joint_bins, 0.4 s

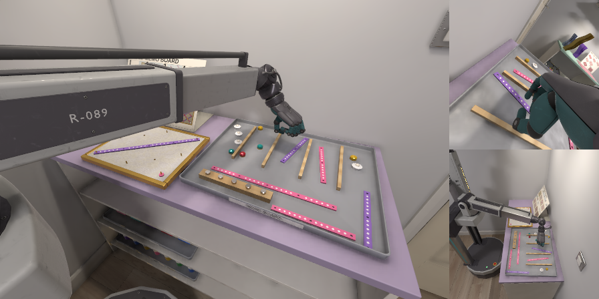R joints 8 81 262 -37 -77 88, 792 -214 53, 0 1 -100, 2 -100 -1, 8, tips 18 29 104, 18 67 105, 6 37 87, -9 32 78, -18 32 70. Torso joints 674. Base. Camera 124 -349 458, 69 42 -58, 51 -86 -1

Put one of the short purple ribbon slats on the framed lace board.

135 126 151 128 113 152 21 128 128 128 128 128 128 128 128 128 128 128 128 128 128 128 128 128 128 128
